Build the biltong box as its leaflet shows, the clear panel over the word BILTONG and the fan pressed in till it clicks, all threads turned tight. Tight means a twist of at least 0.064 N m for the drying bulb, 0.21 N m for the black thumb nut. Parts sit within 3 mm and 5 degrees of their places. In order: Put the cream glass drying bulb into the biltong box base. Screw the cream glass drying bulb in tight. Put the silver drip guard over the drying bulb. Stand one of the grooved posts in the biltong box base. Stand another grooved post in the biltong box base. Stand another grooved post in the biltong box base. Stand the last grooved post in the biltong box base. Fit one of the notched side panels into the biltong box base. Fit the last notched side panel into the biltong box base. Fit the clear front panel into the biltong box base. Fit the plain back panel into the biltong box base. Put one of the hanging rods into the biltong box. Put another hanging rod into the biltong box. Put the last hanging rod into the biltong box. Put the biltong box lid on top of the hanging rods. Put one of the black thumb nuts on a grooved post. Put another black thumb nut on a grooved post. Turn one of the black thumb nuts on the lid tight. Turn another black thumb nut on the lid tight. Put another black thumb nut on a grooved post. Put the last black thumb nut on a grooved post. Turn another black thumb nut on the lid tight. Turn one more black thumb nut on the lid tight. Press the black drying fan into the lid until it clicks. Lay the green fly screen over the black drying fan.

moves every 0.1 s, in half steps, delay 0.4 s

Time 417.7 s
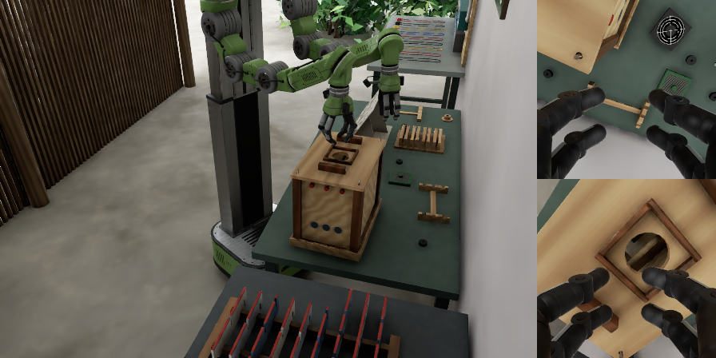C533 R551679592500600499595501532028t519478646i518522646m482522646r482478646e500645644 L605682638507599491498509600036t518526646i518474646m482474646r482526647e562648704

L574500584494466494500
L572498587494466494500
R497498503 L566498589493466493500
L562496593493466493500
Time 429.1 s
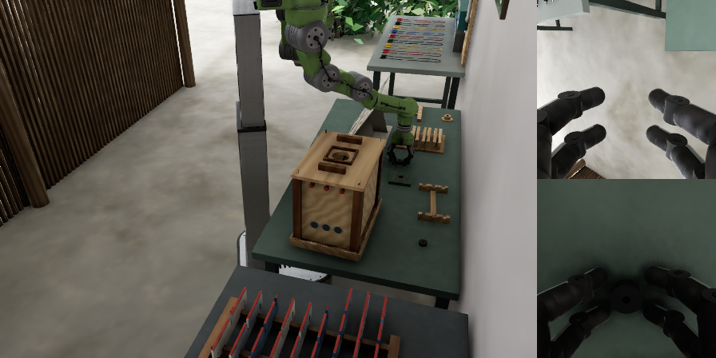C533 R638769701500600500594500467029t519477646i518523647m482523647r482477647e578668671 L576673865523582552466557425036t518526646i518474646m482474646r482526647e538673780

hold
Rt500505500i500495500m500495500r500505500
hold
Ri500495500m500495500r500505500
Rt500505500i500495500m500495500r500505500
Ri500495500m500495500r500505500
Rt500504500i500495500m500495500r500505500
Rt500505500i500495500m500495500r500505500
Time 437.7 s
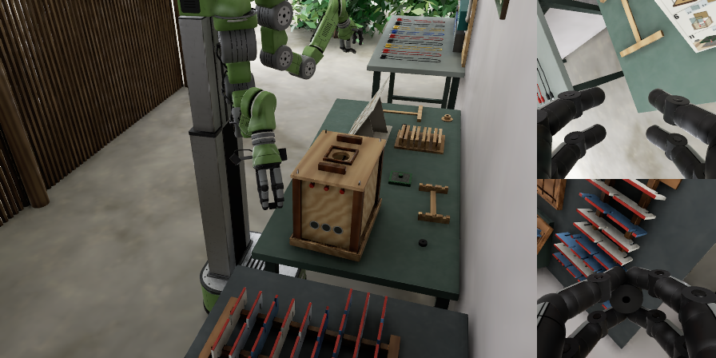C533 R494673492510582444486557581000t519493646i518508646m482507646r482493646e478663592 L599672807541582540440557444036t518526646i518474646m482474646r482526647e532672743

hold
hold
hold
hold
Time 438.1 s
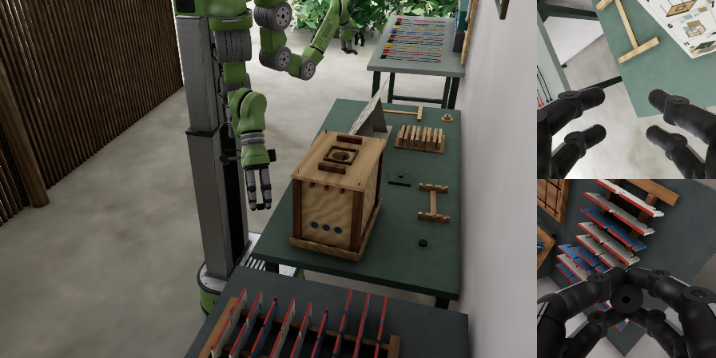C533 R491673492508582444487557581000t519493646i518508646m482507646r482493646e475663592 L600673805541582539439557445036t518526646i518474646m482474646r482526647e532673742

hold
hold
L512502481501510506500t500499500i500501500m500501500r500498499
L524504455505520511500t500498500i500504499m500504499r500495499
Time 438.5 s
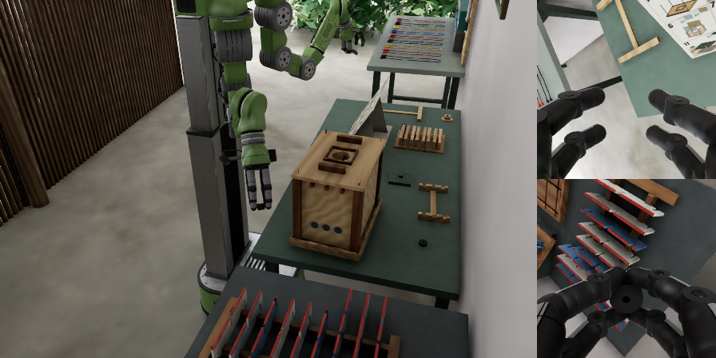C533 R490673492508582444487557581000t519493646i518508646m482507646r482493646e475663592 L600673805542582539439557445036t518526646i518474646m482474646r482526647e531673742

L538508429507532519500t500488496i500519494m500518494r500480493
L549508414508538523500t500499500i500503500m500503500r500497500
L557510404508544525500t500489497i500516495m500516495r500485495
L556514400508544525500t500505502i500492503m500492503r500509503
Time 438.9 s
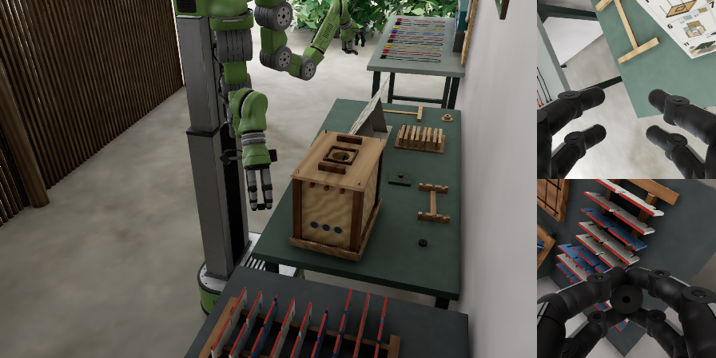C533 R491673492508582444487557581000t519493646i518508646m482507646r482493646e475663591 L600673805541582539439557445036t518526646i518474646m482474646r482526647e532672742

L550520399508546523500
L546524400507546521500
L541526399505546521500
L539528398505546521500r500502501
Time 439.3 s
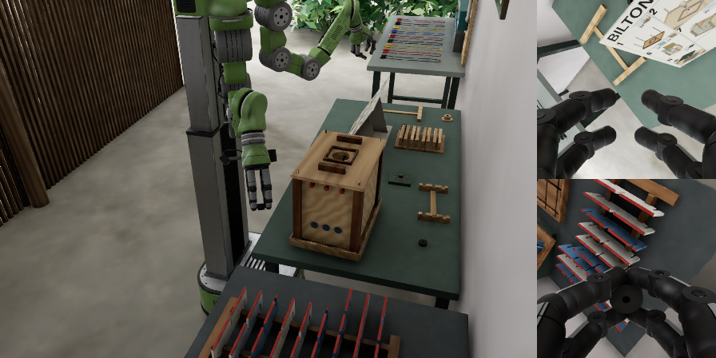C533 R490673492508582444487557581000t519493646i518508646m482507646r482493646e475663592 L611675787537587533418548468020t518519645i518484644m482484644r482516644e536670736

L537530398505548519500
L535534399504550517500
L529538398504550516500
L525542397504550516500
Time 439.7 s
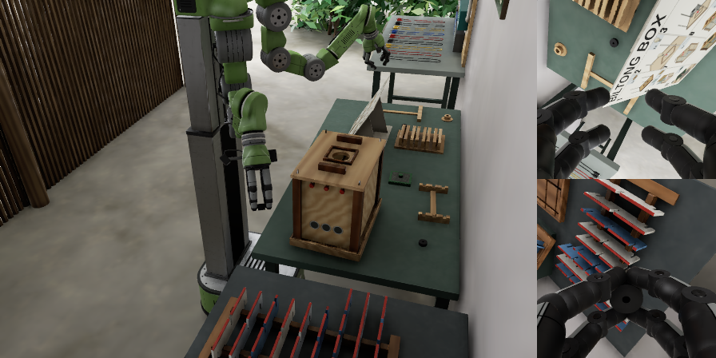C533 R491673492508582444487557581000t519493646i518508646m482507646r482493646e475663592 L621680765532591527406534499029t518523646i518478646m482478646r482522646e541668729

L521544400504550516500
L519548399503552514500
L513552400503554514500
L509554403501554512500
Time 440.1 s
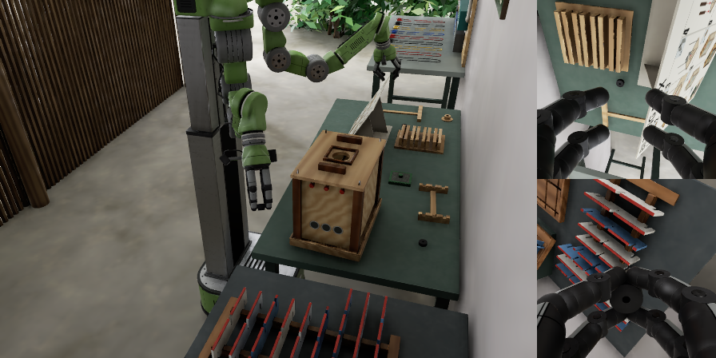C533 R491673492508582444487557581000t519493646i518508646m482507646r482493646e475663592 L628688744528594520408520533030t518523646i518477646m482477646r482523647e544667722

L506558404501556512500
L502560405503556512500e503504470
L494564409503560512500e499506471
L487570413502562510500e496510474
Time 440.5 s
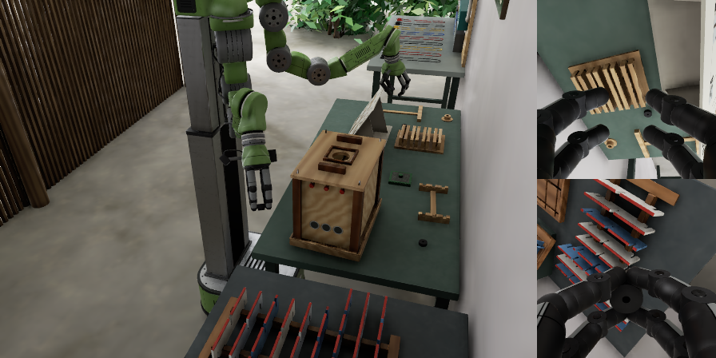C533 R490673492508582444487557581000t519493646i518508646m482507646r482493646e475663592 L632698722524596514424509565030t518523646i518477646m482477646r482523647e546668715

L480576418502564510500
L477576421502566510500
L469580431502568510500
L461586440500570510500
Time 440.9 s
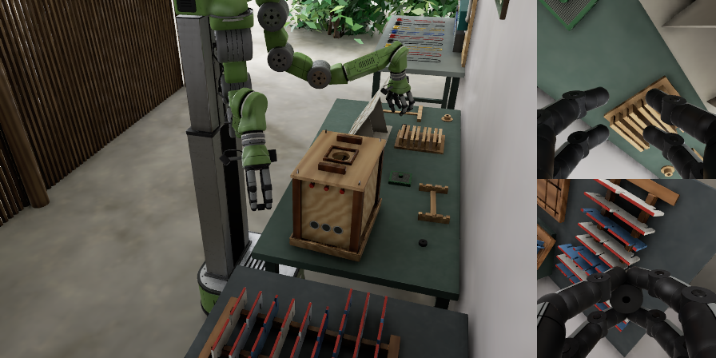C533 R491673492508582444487557581000t519493646i518508646m482507646r482493646e475662592 L632710702519598508456501590030t518523646i518477646m482477646r482523647e547669709

L453592452501574512500
L448592463503576512500
L440592480503574512500
L437586495500570510500
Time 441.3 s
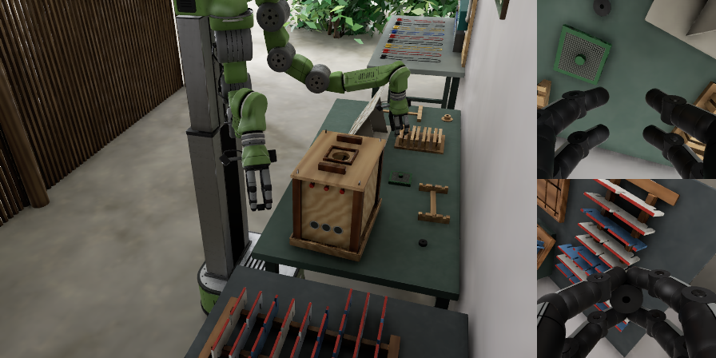C533 R490673492508582444487557581000t519493646i518508646m482507646r482493646e475663592 L628726686513599503501497600030t518523646i518477646m482477646r482523647e545672704

L447568501500556508500
L462548503499540506500
L480524503499522504500
hold
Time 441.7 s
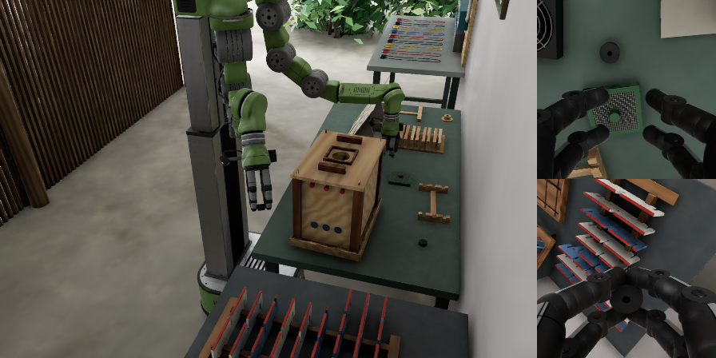C533 R490673492508582444487557581000t519493646i518508646m482507646r482493646e475663592 L617746677505600501552497585030t518523646i518477646m482477646r482523647e541676702

L500500502
hold
L499502502
L499514502
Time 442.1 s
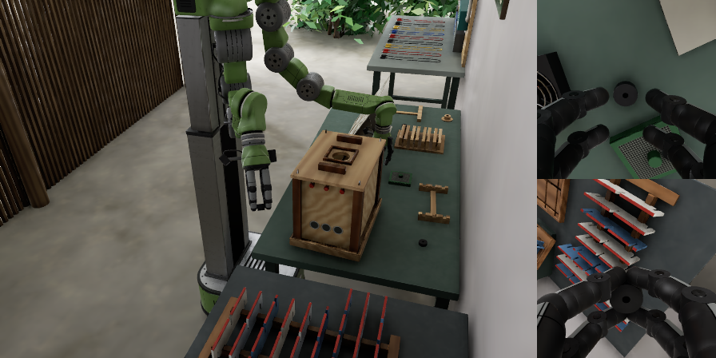C533 R490673492508582444487557581000t519493646i518508646m482507646r482493646e475663592 L609757677500600500576500565030t518523646i518477646m482477646r482523647e538679703

L497530503
L497540503
L499542502
L500538502500500498500
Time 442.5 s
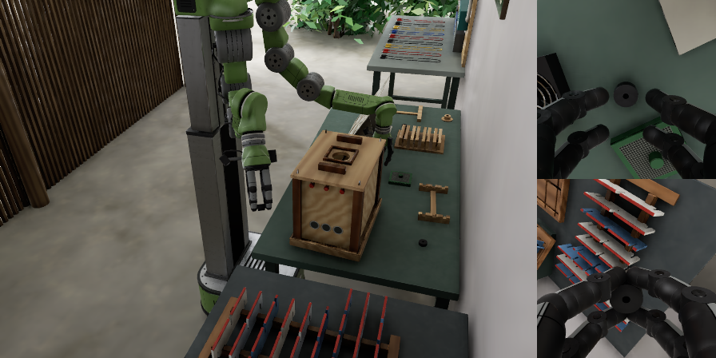C533 R490673492508582444487557581000t519493646i518508646m482507646r482493646e475663592 L609757677500600500576500565030t518523646i518477646m482477646r482523647e538679703

L499532502
L497518503
hold
L499500502
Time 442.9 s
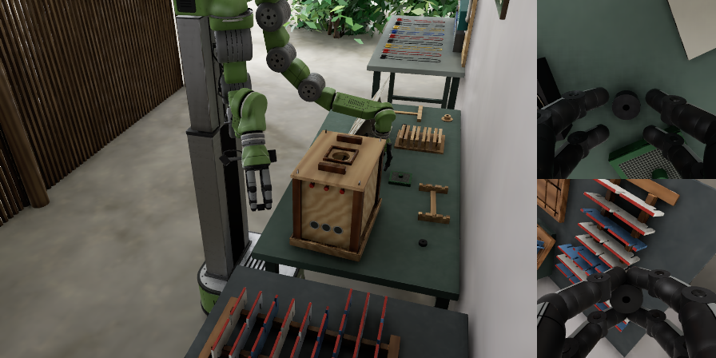C533 R490673492508582444487557581000t519493646i518508646m482507646r482493646e475663592 L609765677499600500576501565030t518523646i518477646m482477646r482523647e540680703

hold
Lt500498500i500502500m500502500r500497500
Lt500496500i500505500m500504500r500495500
Lr500495500
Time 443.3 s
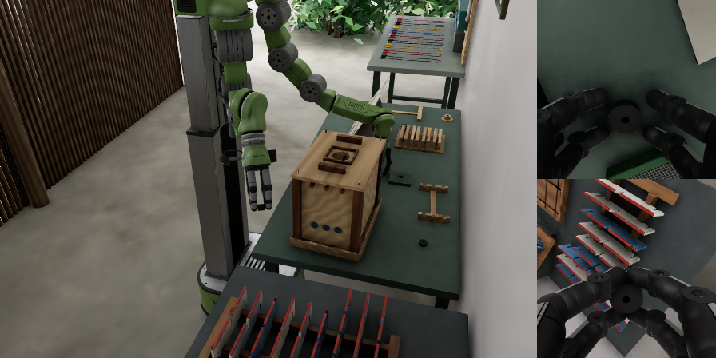C533 R490673492508582444487557581000t519493646i518508646m482507646r482493646e475663592 L609769677500600500576500565030t518523646i518477646m482477646r482523647e540680702

Lt500496500i500505500m500504500r500495500
Lt500496500i500505500m500504500r500495500
Li500505500m500504500r500495500
Lt500496500i500505500m500504500r500495500
Lt500496500i500505500m500504500r500495500
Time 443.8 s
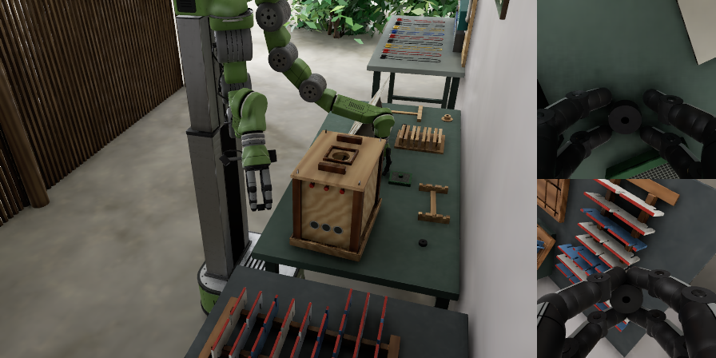C533 R490673492508582444487557581000t519493646i518508646m482507646r482493646e475663592 L609769677500600500576500565023t518520646i518481646m482480646r482520647e540680702

Li500505500m500504500r500495500
Lt500496500i500505500m500504500r500495500
Lt500496500i500505500m500504500r500494500
Li500505500m500504501r500494500
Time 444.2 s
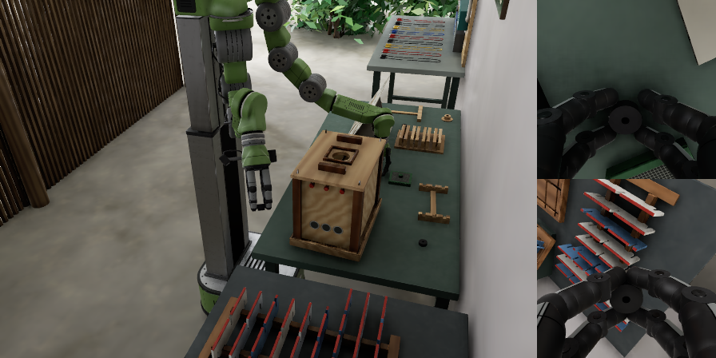C533 R490673492508582444487557581000t519493646i518508646m482507646r482493646e475663592 L609769677500600500576500565014t518516646i518486646m482484646r482515647e540680702

Lt500496501i500505500m500504501r500494500
Lt500496500m500500499r500495499
Lt500499499i500504498m500504498r500495498
Lt500498498i500507497m500507497r500493496
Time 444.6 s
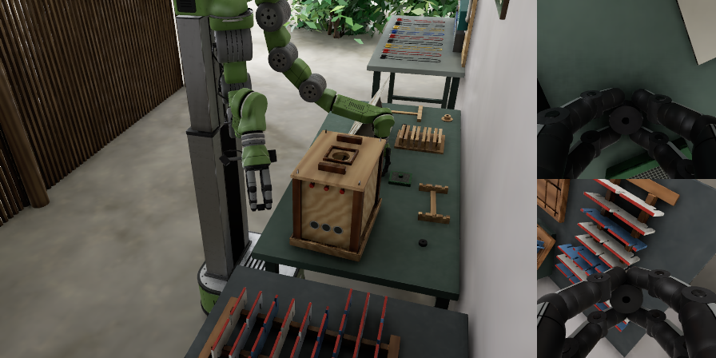C533 R490673492508582444487557581000t519493646i518508646m482507646r482493646e475663592 L609769677500600500576500565004t518511646i518491647m482488646r482510647e540680702

L498498500i500506497m500507498
L498484500t500496499i500507497m500507498r500492497
L500470502t500497499
L500456502
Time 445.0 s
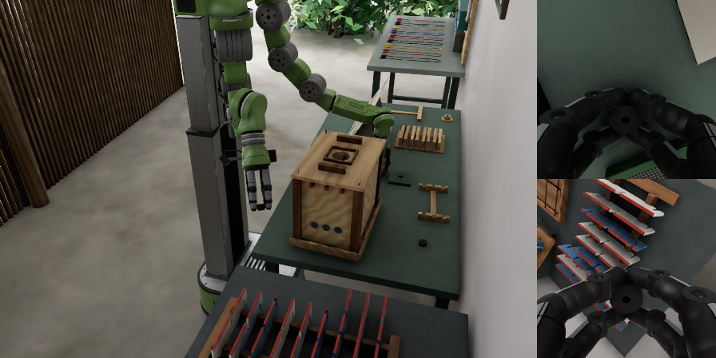C533 R490673492508582444487557581000t519493646i518508646m482507646r482493646e475663592 L609769677500600500576500565000t518508647i518493648m482489647r482508648e540680702

L499452502
L500454502
L500464502
L499480502m500505498
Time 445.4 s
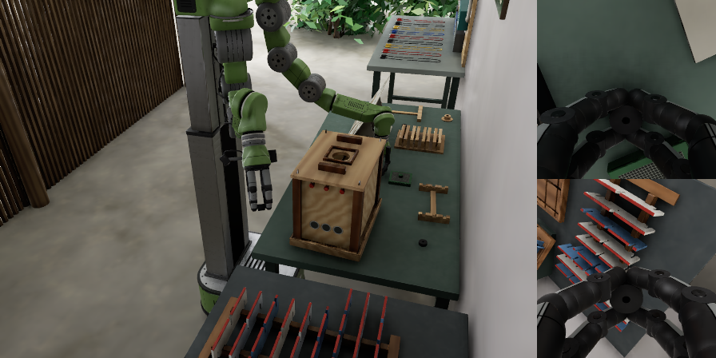C533 R491673492508582444487557581000t519493646i518508646m482507646r482493646e475663592 L609766677500600500576500565000t519508646i518494647m482492646r482506647e539680703

hold
hold
hold
hold
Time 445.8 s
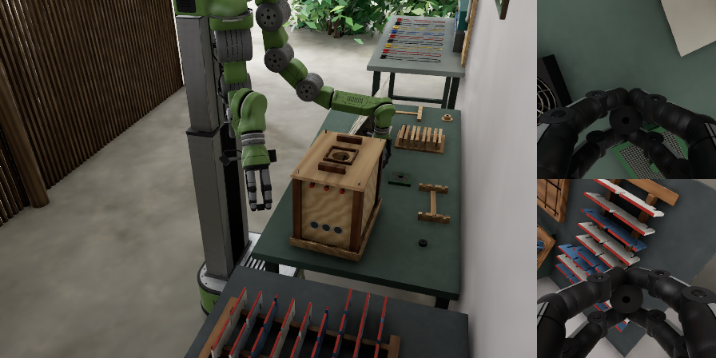C533 R490673492508582444487557581000t519493646i518508646m482507646r482493646e475663592 L609758677500600500576500565000t519508646i518494647m482492646r482506647e537680703

hold
hold
L501500504
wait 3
L500482492502490500500
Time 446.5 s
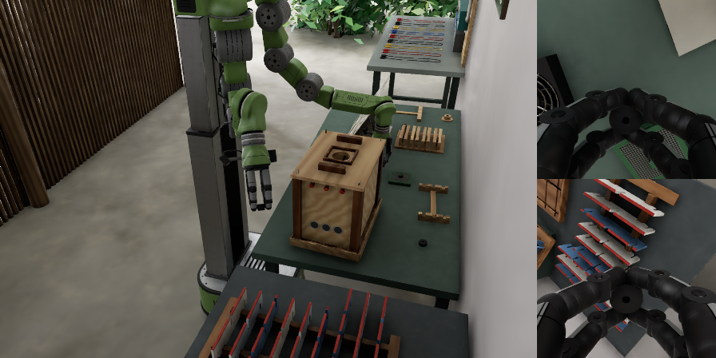C533 R490673492508582444487557581000t519493646i518508646m482507646r482493646e475663592 L609757677500600500576500565000t519508646i518494647m482492646r482506647e537680703

L502462481502478500500
L503438468502464500500
L501424461502454501500
L499414453502448501500
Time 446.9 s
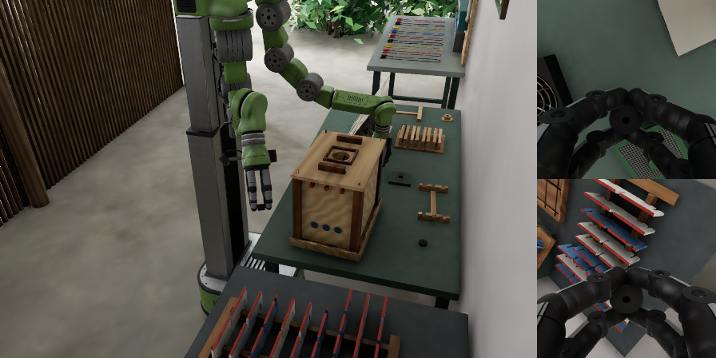C533 R490673492508582444487557581000t519493646i518508646m482507646r482493646e475663592 L609757678500600500576500565000t519508646i518494647m482492646r482506647e537679703

L495412452502448500500
L491412453502448500500
L487412454500446500500
L484412452498446500500
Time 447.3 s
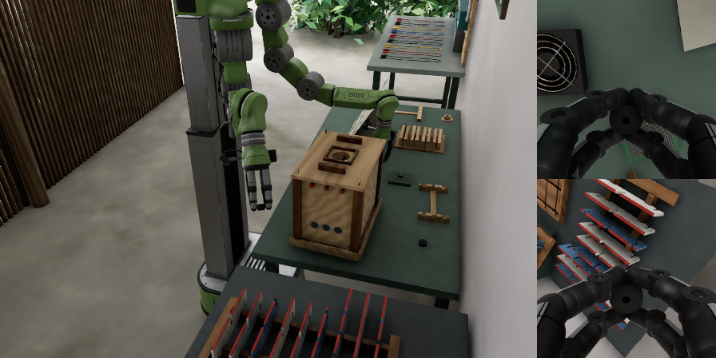C533 R490673492508582444487557581000t519493646i518508646m482507646r482493646e475663592 L609746672500600502559498581000t519508646i518494647m482492646r482506647e538677701

L480414453498446500500
L477416456498448500500
L476422461498452500500
L480438470498462500500
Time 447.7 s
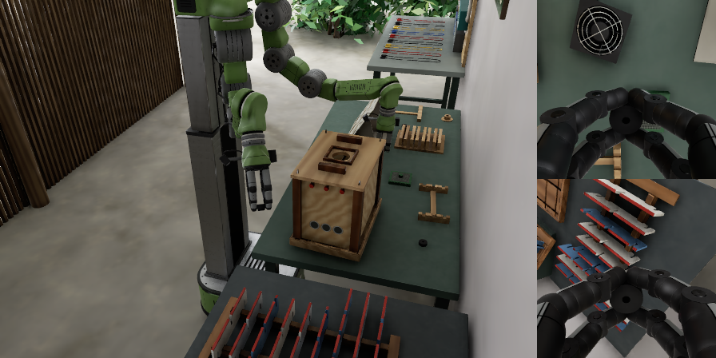C533 R490673492508582444487557581000t519493646i518508646m482507646r482493646e475663592 L608728662500600503525497597000t519508646i518494647m482492646r482506647e540673696

L485456479498474500500
L491478490498486500500
L498492499
hold
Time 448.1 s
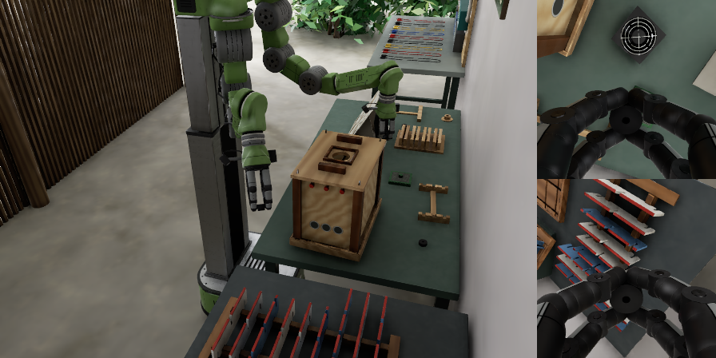C533 R490673492508582444487557581000t519493646i518508646m482507646r482493646e475663592 L603711652500600501489499599000t519508646i518494647m482492646r482506647e540668692

hold
Re500502500 L499498502e500490500
R499488502e500504498 L497488503e500480500
R499470502e501472498 L497472503e500468500
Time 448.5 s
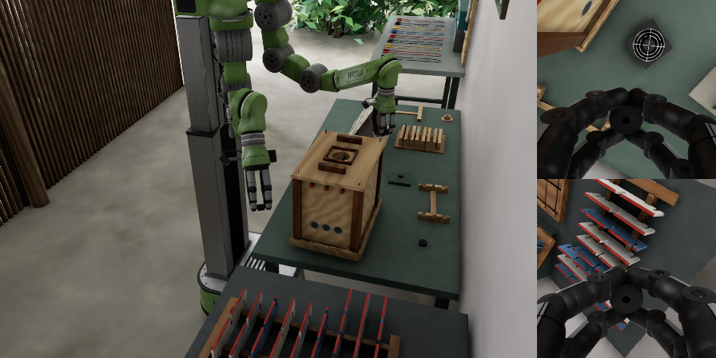C533 R490673492508582444487557581000t519493646i518508646m482507646r482493646e475663592 L602706649500600500476500597000t519508646i518494647m482492646r482506647e540665690

R499456502e500452502 L499456502e502458500
R499448504e500446502 L499450504e502450500
R497456505e500456500 L499456504e502456500
R499468502e500470500 L499470502e504472499
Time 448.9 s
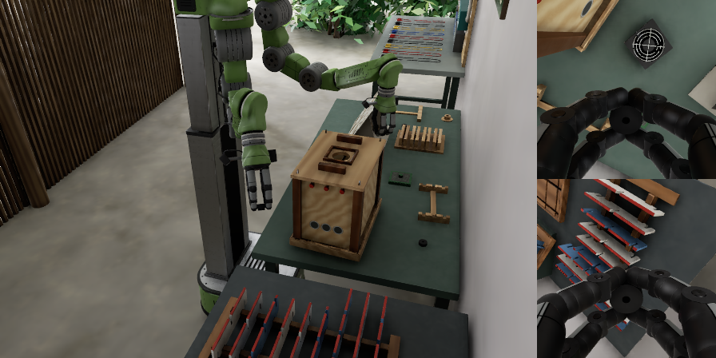C533 R490672492508582443487557581000t519493646i518508646m482507646r482493646e475663591 L602705649500600500477500597000t519508646i518494647m482492646r482506647e540663691

R499486502 L499486502e503488497
Le504498499
hold
hold
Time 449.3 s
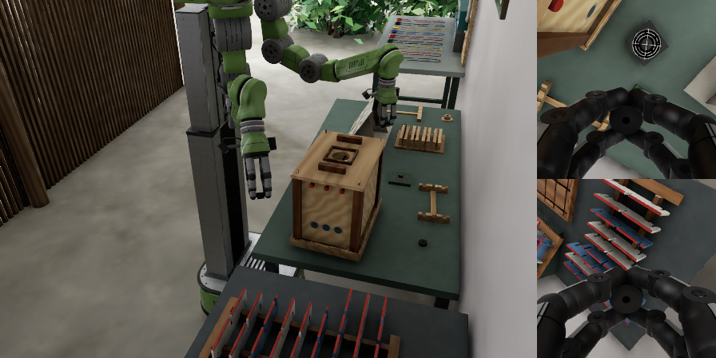C533 R490663492508582444487557581000t519493646i518508646m482507646r482493646e475653592 L602696649500600500477500597000t519508646i518494647m482492646r482506647e540654691

hold
R517502519502484510500 L493492487500484500500
R538508536506466523500 L488482468500466502500
R562514553510446535500 L485470448500444502500
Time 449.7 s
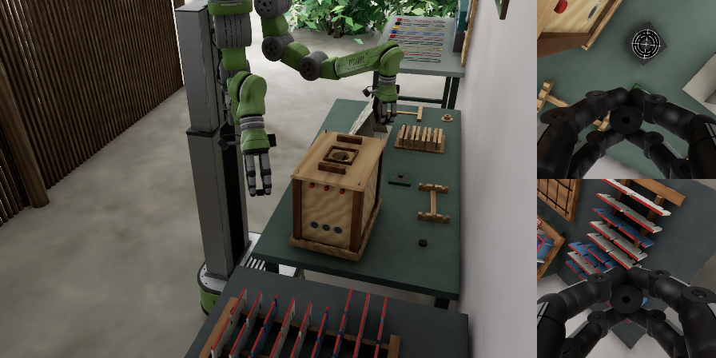C533 R490662492508582444487557581000t519493646i518508646m482507646r482493646e475651592 L602694649500600500477500597000t519508646i518494647m482492646r482506647e540653691

R577520564512432540500 L484464434500430502500
R585522570512424542500 L482462426500422500500
R585522572514422542500e526486514 L480462425500420498500
R586520574516420539500e529488507 L477468429500420498500
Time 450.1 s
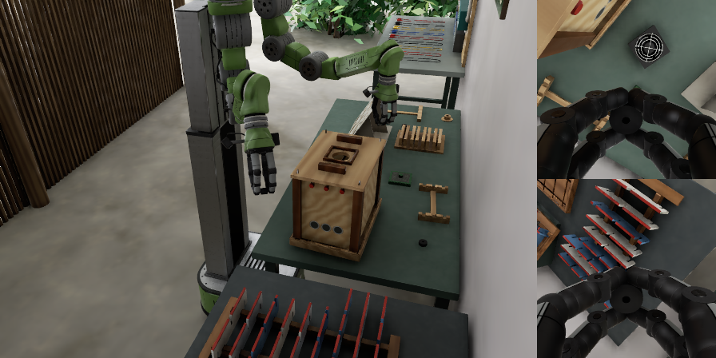C533 R494663495508584446474554580000t519493646i518508646m482507646r482493646e476651593 L601693646500600500466499594000t519508646i518494647m482492646r482506647e541652689

R586522574517418537500 L477478438498426499500
R585522572516416533500 L483500455498444499500
R587520571517416529500 L488520474500462498500
R588520573516414525500 L492534492
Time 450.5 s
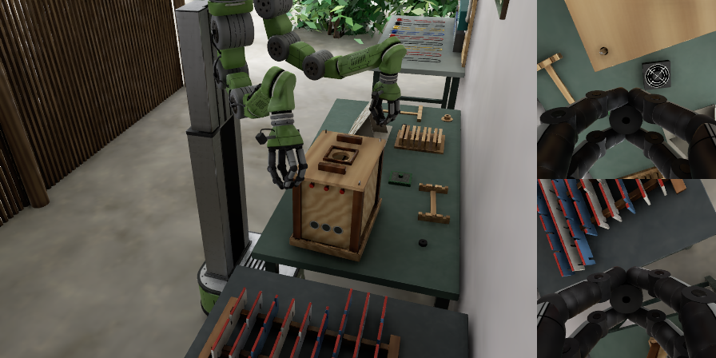C533 R511668508507590458425532557000t519493646i518508646m482507646r482493646e480648598 L597686631499600501423499564000t519508646i518494647m482492646r482506647e544649679

R586520574518414522500 L496532499498494499500
R586522574519414518500 L499520502
R585522572518412516500
R585522572519412512500
